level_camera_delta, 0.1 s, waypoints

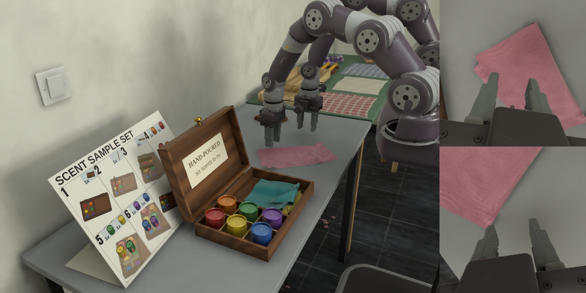R 300 574 1277, -1 100 -1, -81 0 59, 43. L 154 572 1163, -1 100 2, 58 -1 81, 38. Base. Camera 650, -3 45 89, 100 6 0

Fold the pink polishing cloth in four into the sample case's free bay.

R487503494500481500500 L516504485500519500498 B500500500
